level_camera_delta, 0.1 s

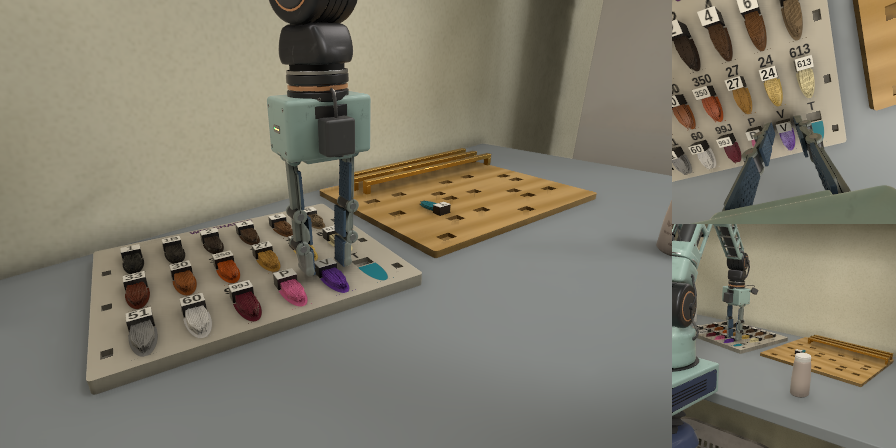R -22 230 448, -1 100 0, 89 1 46, 36. Base. Camera 275, -1 40 92, 100 4 0

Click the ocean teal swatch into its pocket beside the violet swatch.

R501484501500502499500
